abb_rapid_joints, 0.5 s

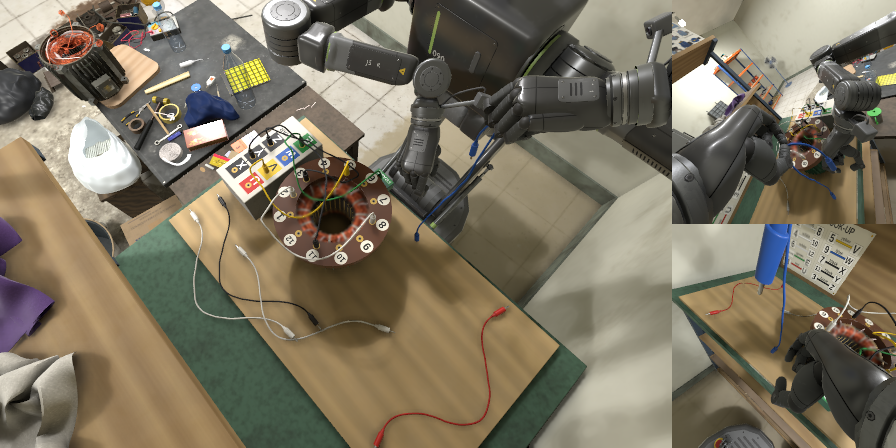R joints 97 6 -90 124 52 -78 110, 302 153 153, -11 32 -94, 94 35 0, 14, tips 17 26 107, 17 68 107, 6 43 74, -10 40 66, -21 39 60. L joints 126 81 -70 125 127 -70 2, 306 211 404, 19 -28 -94, -54 77 -34, 0, tips 18 -40 107, 19 -51 108, 6 -45 63, -10 -43 56, -22 -41 51. Torso joints 262. Base. Camera 687 294 832, -23 -29 -93, -74 67 -2
T_ROB_R: MoveAbsJ [96.7,5.7,-89.8,124.2,52.1,-78.5,109.6], vmax, fine, tool0;
T_ROB_R: g_MoveTo 14.4;
T_ROB_R: Set_thumb [17.0,26.0,106.6];
T_ROB_R: Set_index [17.3,67.5,107.4];
T_ROB_R: Set_middle [6.2,43.2,74.2];
T_ROB_R: Set_ring [-9.7,40.3,66.1];
T_ROB_R: Set_little [-21.4,38.9,59.5];
T_ROB_L: MoveAbsJ [125.5,80.9,-70.2,124.5,126.7,-69.6,2.2], vmax, fine, tool0;
T_ROB_L: g_MoveTo 0.0;
T_ROB_L: Set_thumb [17.7,-39.6,107.2];
T_ROB_L: Set_index [19.4,-51.4,108.3];
T_ROB_L: Set_middle [6.4,-44.7,62.8];
T_ROB_L: Set_ring [-10.0,-43.1,55.7];
T_ROB_L: Set_little [-21.7,-41.4,50.9];
Set_torso [262.5];
Set_base [0.0,0.0,0.0];

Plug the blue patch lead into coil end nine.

T_ROB_R: MoveAbsJ [96.9,5.7,-89.7,124.2,52.2,-78.5,109.6], vmax, fine, tool0;
T_ROB_R: g_MoveTo 14.8;
T_ROB_R: Set_thumb [16.9,25.8,106.6];
T_ROB_R: Set_index [17.3,67.5,107.3];
T_ROB_R: Set_middle [6.2,43.4,73.6];
T_ROB_R: Set_ring [-9.8,40.8,65.4];
T_ROB_R: Set_little [-21.2,38.8,59.5];
T_ROB_L: MoveAbsJ [135.4,70.2,-69.7,110.3,129.2,-79.1,5.6], vmax, fine, tool0;
T_ROB_L: Set_thumb [19.6,-57.5,95.0];
T_ROB_L: Set_index [22.5,-35.1,96.2];
T_ROB_L: Set_middle [6.4,-44.5,62.9];
T_ROB_L: Set_ring [-10.2,-43.4,55.5];
T_ROB_L: Set_little [-21.3,-41.4,50.9];
Set_base [0.0,-0.1,0.0];
